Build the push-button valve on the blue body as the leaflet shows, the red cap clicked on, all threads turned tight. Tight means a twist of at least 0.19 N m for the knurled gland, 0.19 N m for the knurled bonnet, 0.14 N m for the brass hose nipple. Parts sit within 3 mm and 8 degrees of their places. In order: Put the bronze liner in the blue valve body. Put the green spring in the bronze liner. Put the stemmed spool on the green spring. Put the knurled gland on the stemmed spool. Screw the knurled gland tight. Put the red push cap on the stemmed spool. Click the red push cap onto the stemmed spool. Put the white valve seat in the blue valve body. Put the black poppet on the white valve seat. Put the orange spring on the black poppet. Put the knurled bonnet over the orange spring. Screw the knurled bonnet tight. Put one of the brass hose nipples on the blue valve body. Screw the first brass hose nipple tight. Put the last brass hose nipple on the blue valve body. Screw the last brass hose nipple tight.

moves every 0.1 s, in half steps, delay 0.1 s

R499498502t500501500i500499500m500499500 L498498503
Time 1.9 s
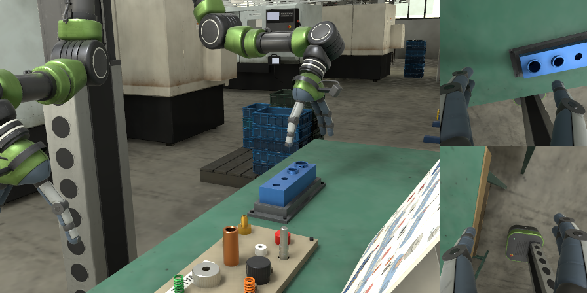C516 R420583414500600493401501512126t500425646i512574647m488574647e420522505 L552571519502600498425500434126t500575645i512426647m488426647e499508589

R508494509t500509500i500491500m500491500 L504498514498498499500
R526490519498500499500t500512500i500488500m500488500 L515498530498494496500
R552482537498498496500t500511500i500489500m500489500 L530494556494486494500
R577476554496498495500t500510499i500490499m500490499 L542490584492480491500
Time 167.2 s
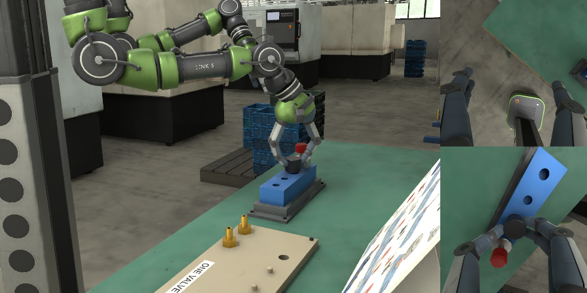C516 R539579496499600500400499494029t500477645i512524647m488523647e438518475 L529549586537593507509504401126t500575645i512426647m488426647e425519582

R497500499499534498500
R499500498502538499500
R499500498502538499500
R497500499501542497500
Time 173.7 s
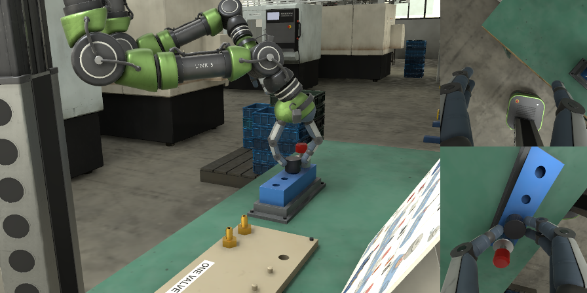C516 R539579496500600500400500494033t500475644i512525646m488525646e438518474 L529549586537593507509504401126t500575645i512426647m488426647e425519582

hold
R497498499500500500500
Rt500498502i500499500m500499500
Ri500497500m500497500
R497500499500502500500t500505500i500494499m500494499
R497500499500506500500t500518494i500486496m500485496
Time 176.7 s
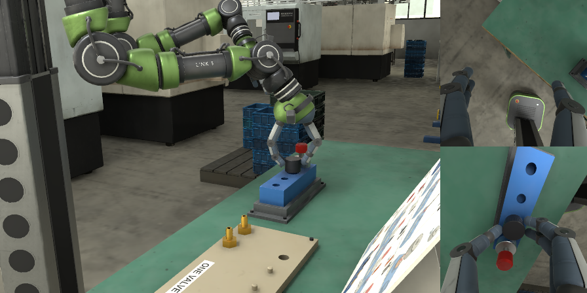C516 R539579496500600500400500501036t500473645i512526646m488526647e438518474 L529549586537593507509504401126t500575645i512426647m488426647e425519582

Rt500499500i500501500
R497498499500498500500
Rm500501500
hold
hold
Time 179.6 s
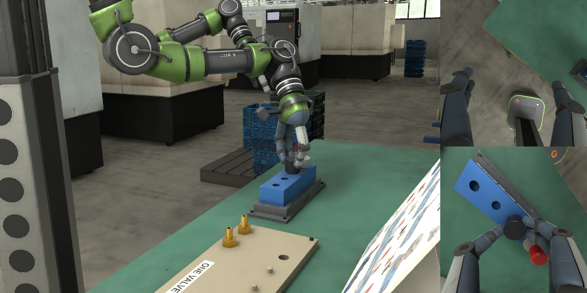C516 R539580496501600500467501595029t500477644i512522646m488524646e452514482 L529549586537593507509504401126t500575645i512426647m488426647e425519582

R499498498500486500500t500499500i500501500m500501500
R500498500502450499500t500498500i500502500m500502500
R500498500503410501500t500497500i500502500m500502500
R498500501500378500500
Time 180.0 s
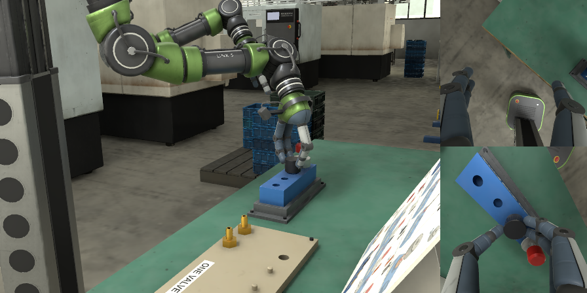C516 R539580496500600501444499583033t500475645i512525646m488526646e448515480 L529549586537593507509504401126t500575645i512426647m488426647e425519582

R498498501500366500500
R498498501499368498500i500501500
R500498500501374497500
R500498500501400496500
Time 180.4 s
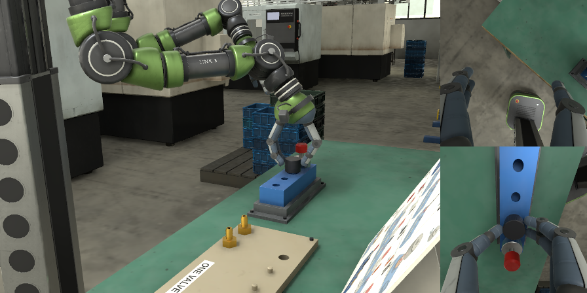C516 R539579496499600500402499519036t500474645i512526646m488527646e439518475 L529549586537593507509504401126t500575645i512426647m488426647e425519582

R501498497501442496500
R499498498499476498500t500499500
Ri500501500
Rt500499501
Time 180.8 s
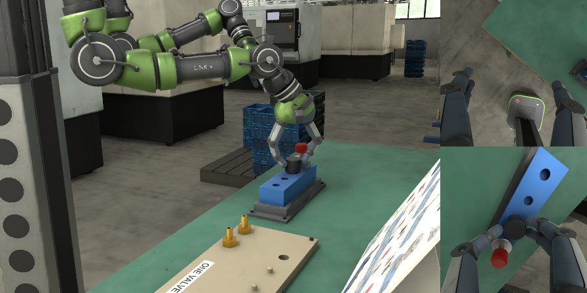C516 R539579496501600500400501492036t500473645i512526646m488527647e438518474 L529549586537593507509504401126t500575645i512426647m488426647e425519582

Rm500501500
Ri500499500m500499500
R496500499500502500500t500508498i500493499m500493499
R496500499500506500500t500503500i500497500m500497500
R496500499500510500500t500508498i500495499m500494499
R497500499500532500500t500516495i500489497m500488497
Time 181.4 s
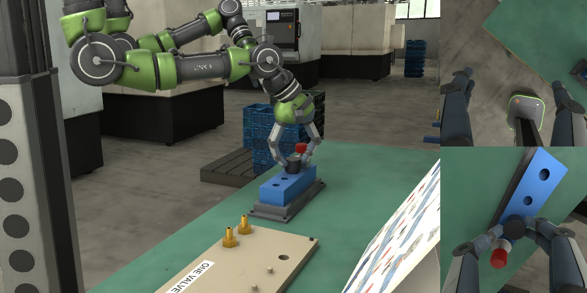C516 R539579496500600500400500494031t500475645i512524646m488524646e437518474 L529549586537593507509504401126t500575645i512426647m488426647e425519582

R497500499500570500500t500519493i500487496m500486496
R497500499500604500500t500516494i500490497m500488496
R497498497500626500500t500515495i500490497
R495498498500634500500t500513496i500491498m500490497
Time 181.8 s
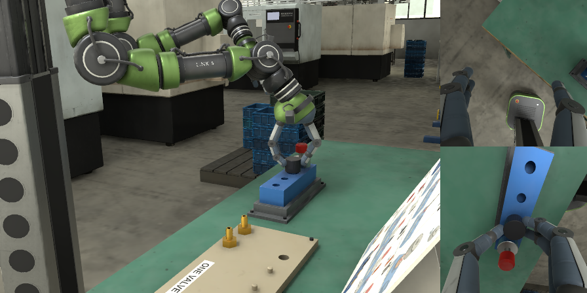C516 R539580496500600500407500537028t500477644i512522646m488523646e441517477 L529549586537593507509504401126t500575645i512426647m488426647e425519582

R495498498500638500500
R497498499497620499500t500512496i500492498
R497498499497578499500t500511497m500491498
Ri500492498
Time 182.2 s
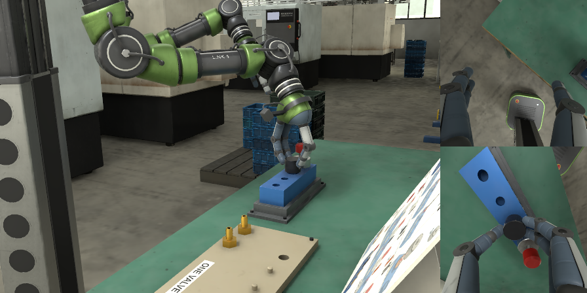C516 R539580496500600500459500591029t500477644i512522646m488523646e451514481 L529549586537593507509504401126t500575645i512426647m488426647e425519582

R497498499500510500500i500493498
Rt500510497
Rm500492497
R497498499500498500500t500506499i500496499m500495499
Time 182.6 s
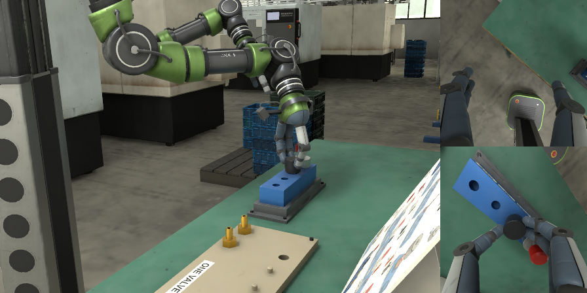C516 R539580496501600500467500595029t500477645i512523646m488523646e452514482 L529549586537593507509504401126t500575645i512426647m488426647e425519582

R497498499500492500500t500501500i500499500m500499500
R497498499500470500500t500499500i500501500m500501500
R499500498500430500500t500498500i500502500m500502500
R498500501500392500500t500498500i500502500m500503500
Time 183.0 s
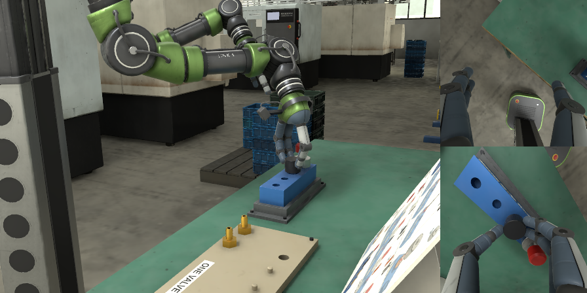C516 R539580496500600500452500588033t500475645i512524646m488525647e450515481 L529549586537593507509504401126t500575645i512426647m488426647e425519582

R498500501500370500500m500502500
R498498501501366497500
R500498500501372497500
R502498499501384497500t500500499
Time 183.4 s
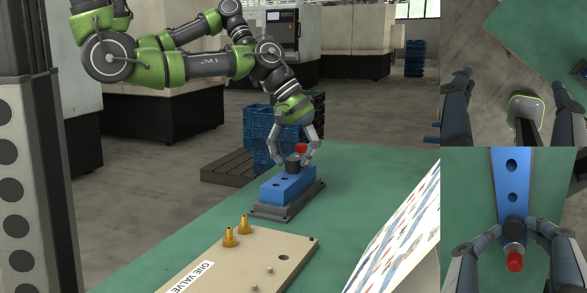C516 R539580496499600500404499528036t500473645i512525646m488527647e440518476 L529549586537593507509504401126t500575645i512426647m488426647e425519582

R502498499499420496500
hold
Ri500501500
Rt500499501
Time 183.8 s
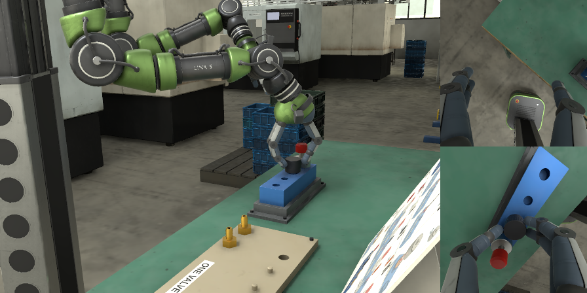C516 R539580496501600500400501493036t500473644i512526646m488527647e437518474 L529549586537593507509504401126t500575645i512426647m488426647e425519582

R497498499
Rt500502501i500497500m500496500
Rt500501500i500498500m500498500
R497498499501502502500t500511497i500491498m500490498
R497498499501506502500t500503499i500498499m500497499
R497498499500518500500t500512496i500491497m500490497
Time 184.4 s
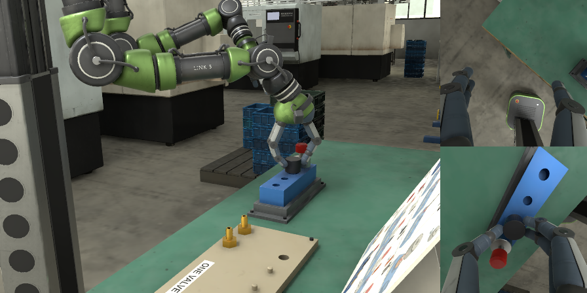C516 R539580496500600500400500494030t500476645i512523646m488523646e438518474 L529549586537593507509504401126t500575645i512426647m488426647e425519582

R497498499500552500500t500520492i500485495m500484494
R497498499500588500500t500521492i500484495m500483494
R497498499500616500500
R497496499499630498500m500484495
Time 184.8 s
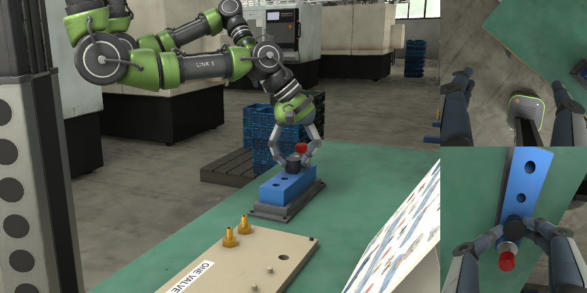C516 R539580496499600500404499528028t500477644i512522645m488522646e439518475 L529549586537593507509504401126t500575645i512426647m488426647e425519582

R497496499499636498500i500486496
R497496499499636498500t500519493m500485495
R497496499500600500500
R497496499498556501500t500518494i500486496
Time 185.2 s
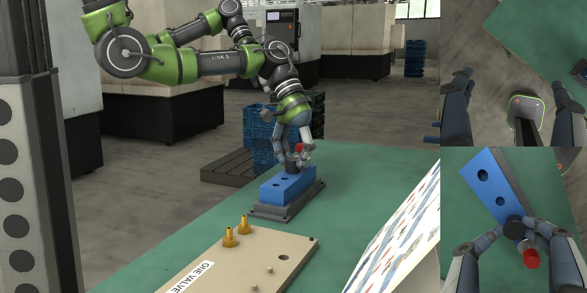C516 R539580496501600501454500589028t500477644i512522646m488523646e448515480 L529549586537593507509504401126t500575645i512426647m488426647e425519582

hold
hold
Rt500516494i500487496m500486496
Rt500516495i500488496
Rt500515495m500487496
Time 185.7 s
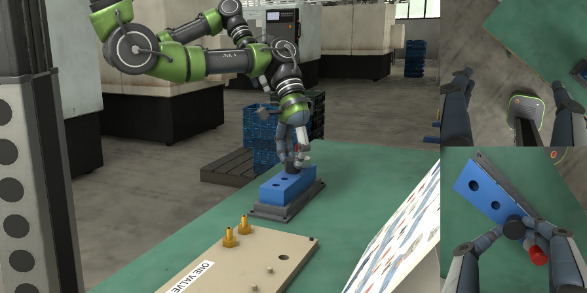C516 R539580496500600500467500594028t500477644i512522646m488523646e452514482 L529549586537593507509504401126t500575645i512426647m488426647e425519582

R499496498
R499494498
Rt500514496i500489497
hold
Rm500488497
hold
Rt500512496i500490497m500489497
R497496499500498500500t500507498i500494498m500493498
R497496499500492500500t500501500i500499500m500499500
R499496498500470500500t500499500i500501500m500501500
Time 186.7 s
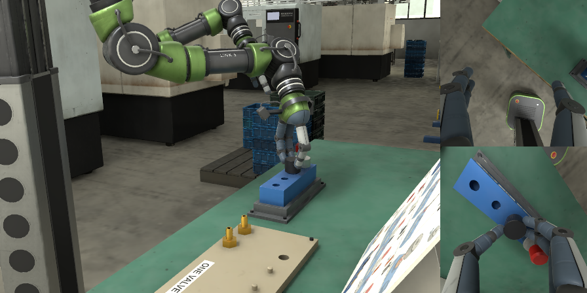C516 R539580496500600500467500594029t500477645i512523646m488524647e452514482 L529549586537593507509504401126t500575645i512426647m488426647e425519582

R499496498502430499500t500498500i500502500m500502500
R498498501502394499500t500498500i500502500m500502500
R496500499500372500500t500498500
R498500501499366498500
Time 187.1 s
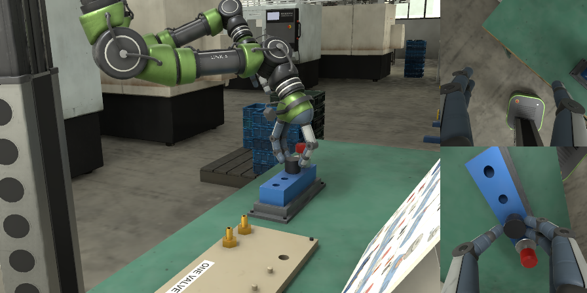C516 R539579496499600501430499571034t500475645i512526647m488526647e447516479 L529549586537593507509504401126t500575645i512426647m488426647e425519582

R498500501501370497500
R500498500501382497500
R499498498501420496500
hold
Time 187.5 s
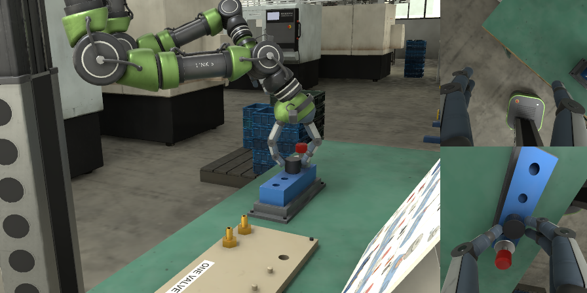C516 R539579496500600500400500498036t500473645i512526647m488526647e438518474 L529549586537593507509504401126t500575645i512426647m488426647e425519582

R497500499m500501500
R497498499500498500500t500499500i500501500
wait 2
R498500501t500503501i500496500m500496500
R498502501500502500500t500506499i500494499m500494499
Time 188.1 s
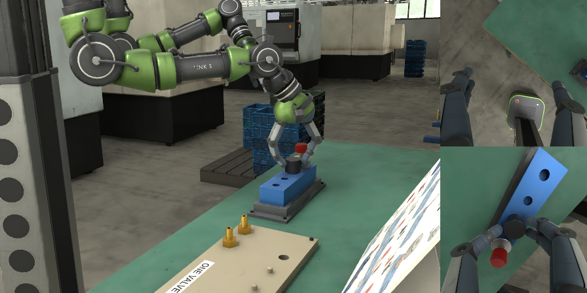C516 R539579496501600500400501493036t500473645i512526647m488526647e437518474 L529549586537593507509504401126t500575645i512426647m488426647e425519582

R498502501500508500500t500502500i500497500m500496500
R498500501500518500500t500505499i500496499m500495499
R497500499500552500500t500512496i500491497m500490497
R497500499500588500500t500516494i500488496m500487495
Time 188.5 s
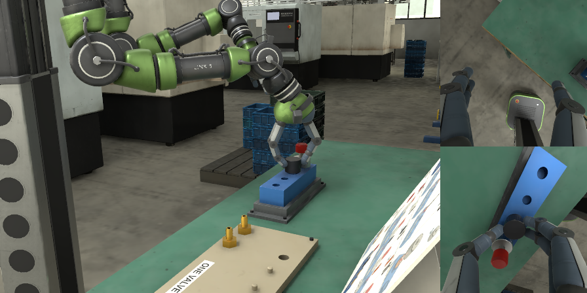C516 R539580496500600500400500505030t500476645i512523646m488523647e438518475 L529549586537593507509504401126t500575645i512426647m488426647e425519582

R497500499500616500500t500514495i500490497m500489496
R497498499500630500500t500513496m500489497
R497498499500636500500t500514496i500490498
R497498499498636501500m500488497
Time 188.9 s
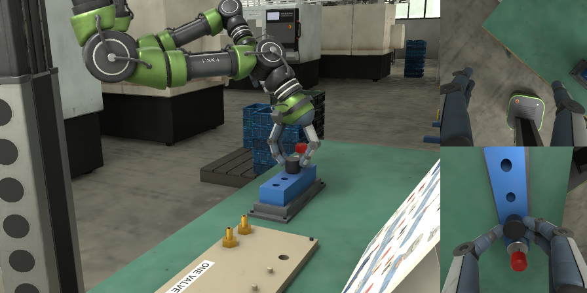C516 R539580496500600501429499571029t500477644i512523646m488523646e445516479 L529549586537593507509504401126t500575645i512426647m488426647e425519582

R497496499498602501500
R497496499498556501500
Rt500511496i500490497m500489497
Rt500510497i500491497m500490497
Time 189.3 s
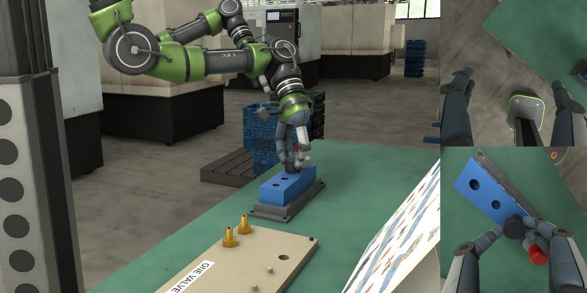C516 R539580496500600500467500594029t500477645i512523646m488523646e452514482 L529549586537593507509504401126t500575645i512426647m488426647e425519582

Ri500492498m500491498
R499498498t500508498i500493498m500493498
R499498498500494500500t500503499i500497499m500497499
R499498498500486500500t500499500i500501500m500501500
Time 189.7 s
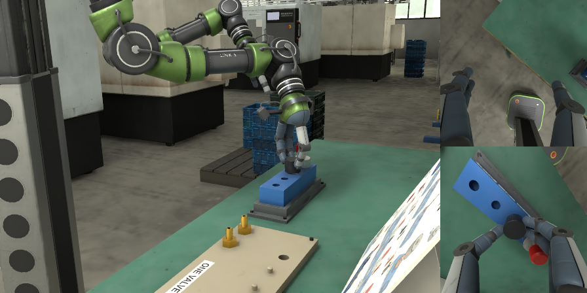C516 R539580496500600500466500594030t500477645i512523646m488524647e452514482 L529549586537593507509504401126t500575645i512426647m488426647e425519582

R498498501500452500500t500498500i500502500m500502500
R498500501500410500500t500497500i500502500m500503500
R498500501500378500500m500502500
R497498499501366497500i500501500
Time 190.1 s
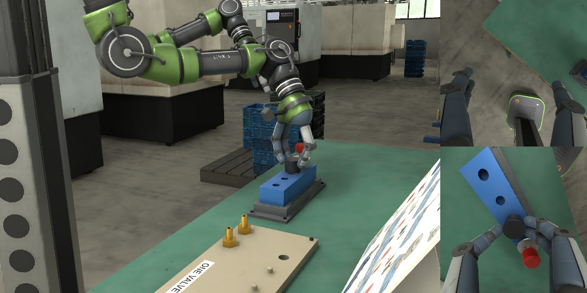C516 R539580496499600500429499571035t500474645i512526646m488526647e446516479 L529549586537593507509504401126t500575645i512426647m488426647e425519582

R498498501501368497500i500501500m500501500
R500498500501374497500t500499500i500501500
R502498499501400496500
R502498499501442496500
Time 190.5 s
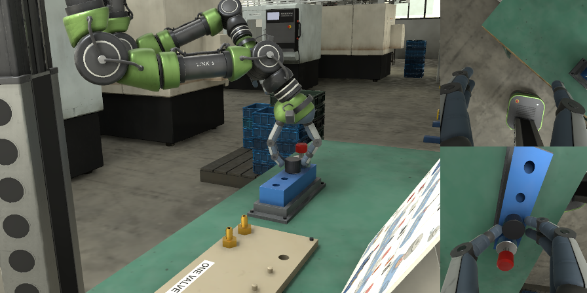C516 R539580496500600500400500503037t500473645i512526646m488527647e438518475 L529549586537593507509504401126t500575645i512426647m488426647e425519582

R499498498
R497498499500494500500i500501500
Rt500499501
hold
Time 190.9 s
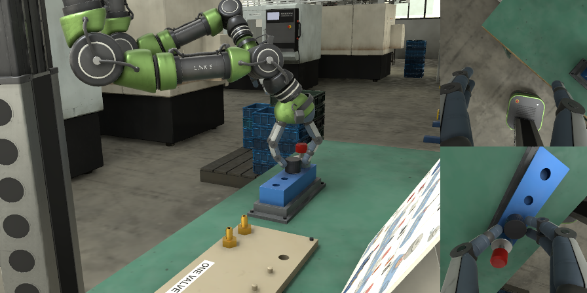C516 R539579496501600500400501492038t500472645i512527647m488527647e437518474 L529549586537593507509504401126t500575645i512426647m488426647e425519582

hold
hold
hold
R497502499
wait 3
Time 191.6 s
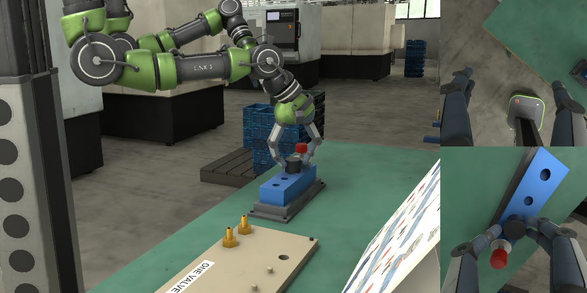C516 R539580496500600500400500493039t500471646i512527647m488527647e437518474 L529549586537593507509504401126t500575645i512426647m488426647e425519582

R496498501500502500500t500505500i500496500m500496500
Rt500505499i500497500
R498498501500508500500t500514495i500490497m500489497
R497498499500518500500t500504499i500498500m500498500
R497498499500552500500t500510497i500493498m500493498
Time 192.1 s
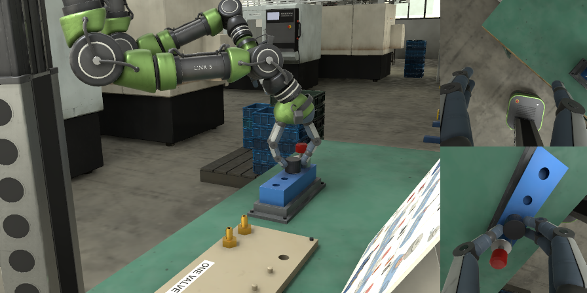C516 R539580496500600500400500495030t500476645i512523646m488523646e437518474 L529549586537593507509504401126t500575645i512426647m488426647e425519582

R497498499500588500500t500516495i500489497m500488496
R497500499500616500500t500518493i500487496m500486495
R497498499500630500500t500517494i500489497m500487496
R497498499500636500500
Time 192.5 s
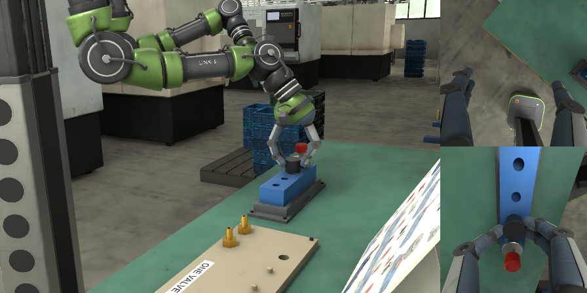C516 R539580496500600501416499555028t500477644i512522646m488523646e443517477 L529549586537593507509504401126t500575645i512426647m488426647e425519582

R496498499497636499500t500514496i500491498m500489497
R497496499497600499500m500490497
R497496499498556501500
Rt500513496
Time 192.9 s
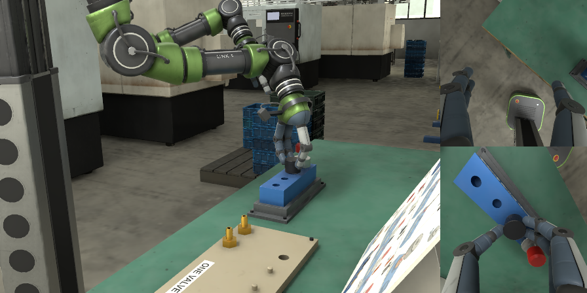C516 R539580496501600500466500594029t500477645i512523646m488523646e452514482 L529549586537593507509504401126t500575645i512426647m488426647e425519582

R497498499500504500500t500509497i500494498m500492498
Rm500493498
Rt500508498i500495499m500494499
R497498499500494500500t500503499i500498499m500497499
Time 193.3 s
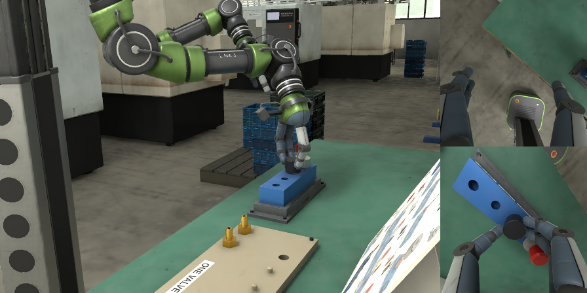C516 R539580496501600500467500594029t500477645i512523646m488523646e452514482 L529549586537593507509504401126t500575645i512426647m488426647e425519582

R497498499500486500500t500499500i500501500m500501500
R498498501500452500500t500498500i500502500m500502500
R498498501500410500500t500498500i500502500m500502500
R498500501500378500500m500502500
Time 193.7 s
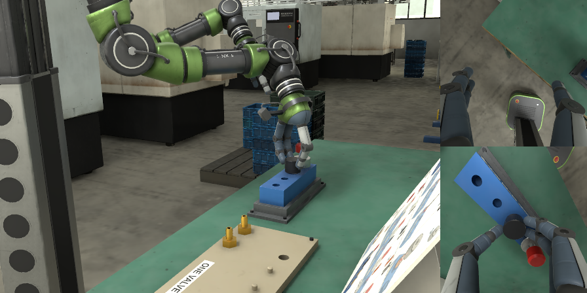C516 R539580496500600500445500583034t500474645i512525646m488525646e448515480 L529549586537593507509504401126t500575645i512426647m488426647e425519582

R498498501500366500500
R498498501501368497500
R500498500501374497500
R502498499501400496500
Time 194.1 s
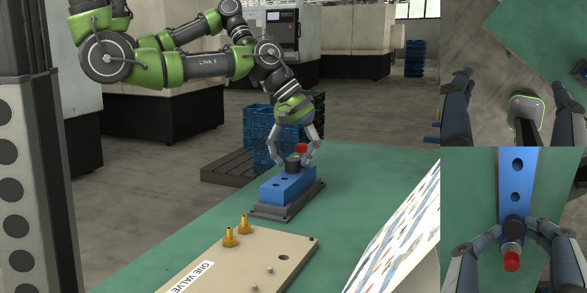C516 R539580497499600500404499528036t500473645i512526646m488526646e441517476 L529549586537593507509504401126t500575645i512426647m488426647e425519582

R502498499501442496500
R499498498499476498500t500499500
Rt500499500i500501500
hold
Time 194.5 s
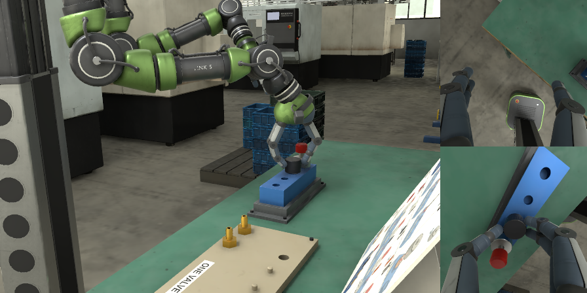C516 R539580496501600500400501492036t500473645i512526646m488526646e437518474 L529549586537593507509504401126t500575645i512426647m488426647e425519582

Rm500501500
Rm500499500
R497500499500502500500t500507498i500494499m500494499
R497500499500504500500t500502500i500498500m500497500
R497498499500510500500t500503501i500496501m500497501
R497498499500534500500t500507498i500494499m500493498
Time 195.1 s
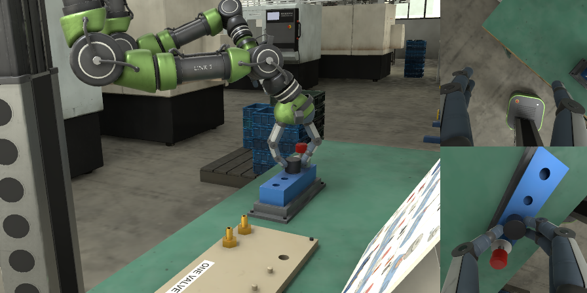C516 R539580496500600500400500495033t500475645i512525646m488525647e438518474 L529549586537593507509504401126t500575645i512426647m488426647e425519582

R497500499500570500500t500519493i500485496m500484495
R497500499500604500500t500525489i500481493m500479492
R497498499500626500500t500521491i500485495m500483494
R497498499500634500500t500521492i500485495m500482494
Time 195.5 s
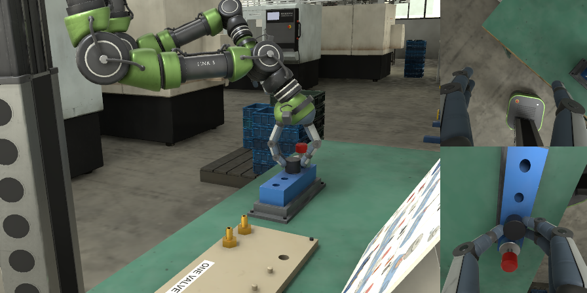C516 R539580496500600501411499546028t500477644i512522646m488523646e442517477 L529549586537593507509504401126t500575645i512426647m488426647e425519582

R496498499499638498500t500520493m500483495
R496498499497620499500t500519493
R497496499497578499500i500486496m500484495
R497496499498536501500t500518494i500487496
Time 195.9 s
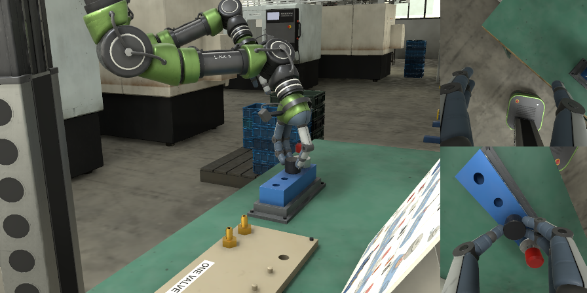C516 R539580496501600500463500593028t500477644i512522646m488523646e451514481 L529549586537593507509504401126t500575645i512426647m488426647e425519582

hold
Rt500517494m500485495
Ri500488496
Rt500516495m500486496
hold
